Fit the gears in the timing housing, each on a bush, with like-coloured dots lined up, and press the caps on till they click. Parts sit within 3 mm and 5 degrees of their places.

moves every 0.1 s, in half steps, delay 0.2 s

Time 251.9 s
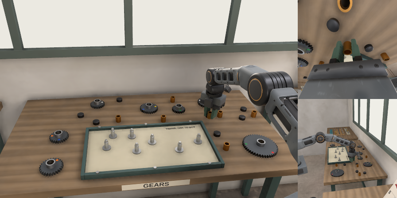C531 R573664496500600501575500434023e588586418

R425480405498496500500
R424486402
R426498403500496502500
R424508404
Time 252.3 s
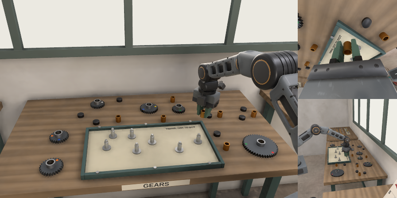C531 R559654480500600501577500437023e583568407

R424512404498496500500
R427512407498496500500
R441512425500496500500
R460512450
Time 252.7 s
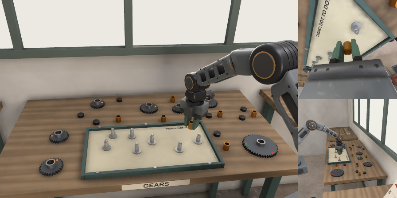C531 R544655460500600501579500438023e576559396

R481506475
R494502492
hold
hold
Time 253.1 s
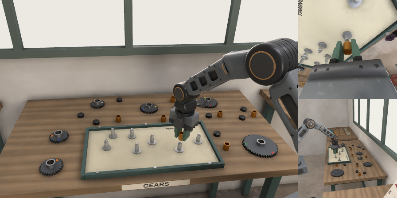C531 R534657448500600501580500440023e572556391

R498512501498500500500
R496524501
R496528501
R498524500
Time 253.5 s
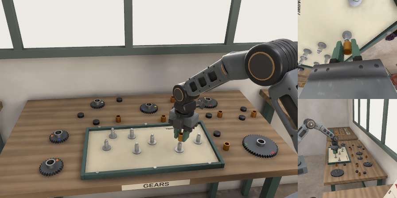C531 R534659448500600500580500440023e572557392

R500520500
R500516500
R500510500
hold
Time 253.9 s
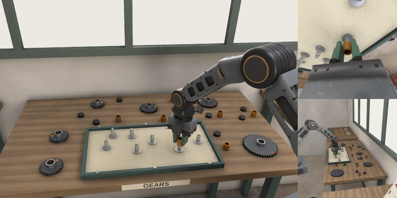C531 R534664448500600500580500440023e570560394

hold
hold
R500518500
R500534500
R500532500
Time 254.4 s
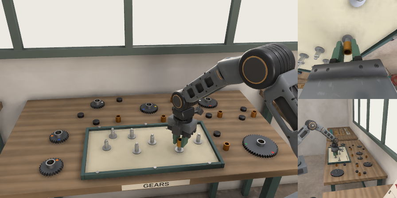C531 R534665448500600500580500440023e570560394

R500516500500500500513
hold
hold
hold
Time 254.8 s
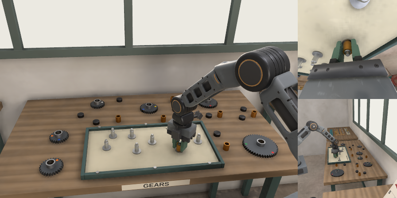C531 R534670448500600500580500440023e568563396

hold
hold
hold
hold
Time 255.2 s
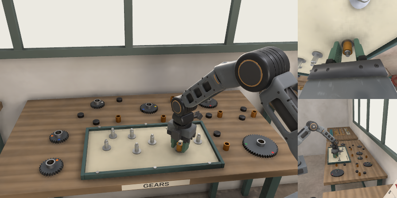C531 R534671448500600500580500440036e568563396

R500472500
R504442501500502500500
R526426502500512500500
R554430504500524500504
R586456510500532500500
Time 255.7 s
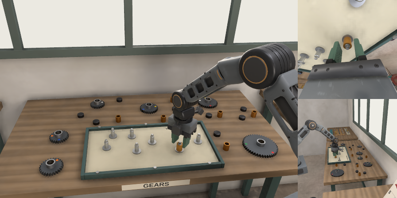C531 R534663448500600500579500439036e570560394

R606484512500534500500
R612506512498532500500
R615516510500532500500
R613528510500532500500
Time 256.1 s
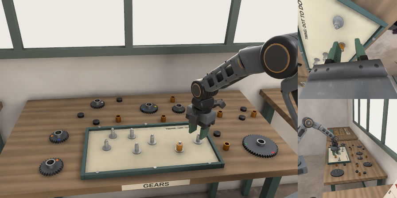C531 R553656450500600500563500423040e580552391

R606538510500532498500
R584534509500526498500
R558524505500518498500
R528512502
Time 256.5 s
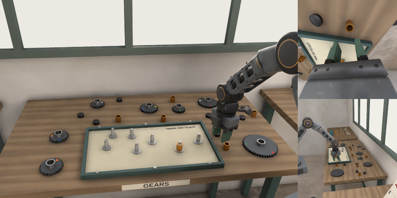C531 R575662452500600500544500410040e589551394

R510504502
R500500500500500500500
R500500500
hold
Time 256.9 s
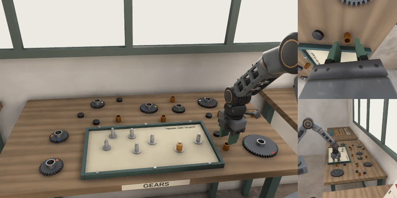C531 R581664453500600500539500408040e593552396

R500504500
R500520500
R500538500
R500546502
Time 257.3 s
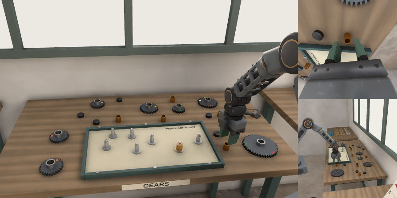C531 R581665453500600500539500408040e593552396

R500542500500500498460
R500528500
R498514500
hold
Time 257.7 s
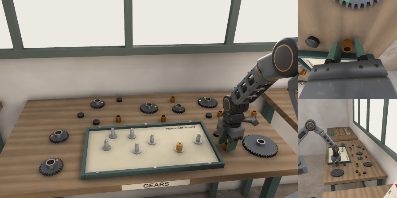C531 R581674452501600500539500408040e591557400

hold
hold
hold
hold
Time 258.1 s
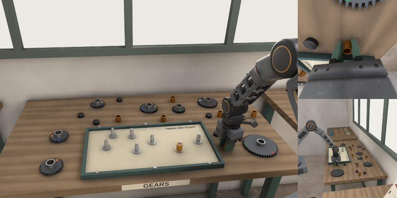C531 R581674453501600500539500408024e591558401

hold
R500476500
R498450501
R487428503500490500500
R472424508500480500500
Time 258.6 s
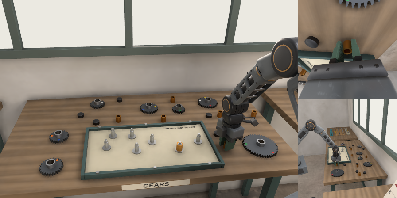C531 R581671453501600500539500408023e591557400

R445438516500474500500
R421460521500472500500
R408484524500472500500
R410498524500472502500
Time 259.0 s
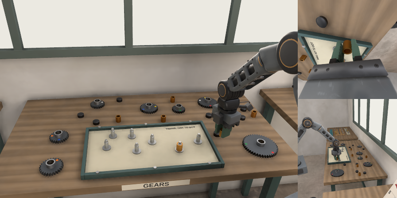C531 R573657455501600501552500414023e590551394

R428506518500478502500
R450508513500486500500
R474506506500492500500
hold
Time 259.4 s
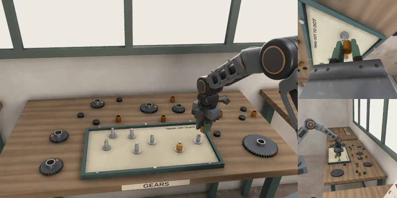C531 R556657459500600500566500425023e582556396

hold
hold
hold
R500512502
R500522502500502500500
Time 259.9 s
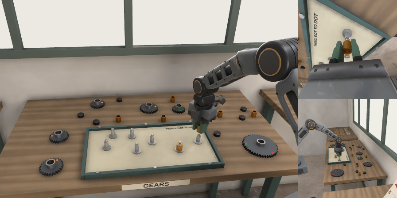C531 R554658460500600500568500426023e580557397

R500528500
R500524500
R500520498
R500518500
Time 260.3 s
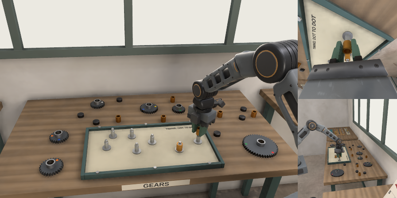C531 R554662460500600500567500426023e580559399

hold
hold
hold
hold
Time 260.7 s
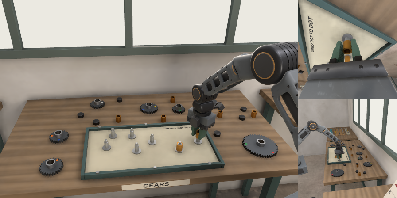C531 R554665460500600500567500426023e579561400

R500518500
R500536500
R500534500
R500516500500500500513
hold
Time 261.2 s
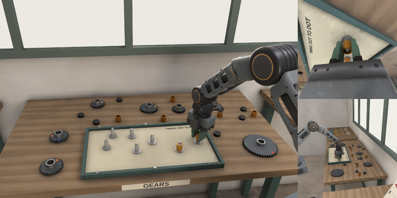C531 R554669460500600500567500426023e578563401

hold
hold
hold
hold
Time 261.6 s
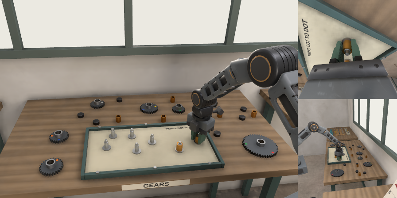C531 R554670460500600500567500426024e578564402

hold
hold
R500496500
R500482500e500482500
R500466500e500464500
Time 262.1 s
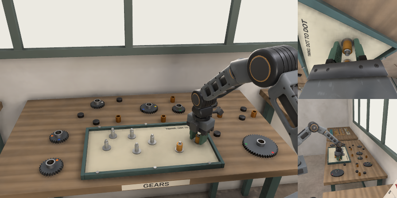C531 R554671460500600500567500426036e578564402

R500454500e500454500
R500458500e500456500
R500464500e500462502
R500480500
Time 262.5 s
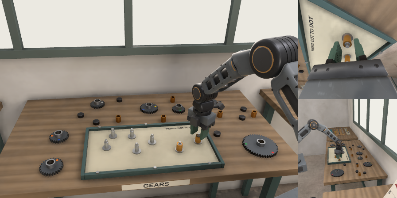C531 R554663460500600500567500426036e578558402

hold
hold
hold
hold
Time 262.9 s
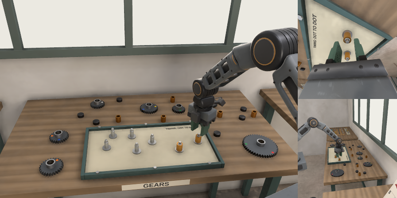C531 R553660460500600500567500426036e578553402

hold
B500500507
B502500522
B503500542
R496500499 B504500557
B504500562
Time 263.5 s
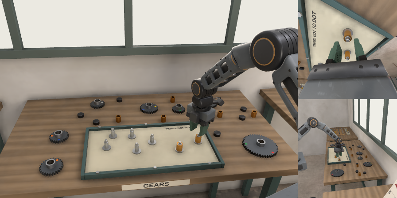C531 R551659459500600500569500427036e576553402

B504500560
B503500548
B502500531
R502500500 B502500512
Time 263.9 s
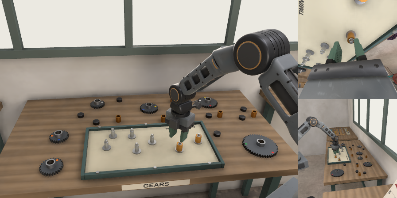C531 R529659448500600500580500440036e564553396

R503500503 B508500504
B519500506
B532500515
B543501523
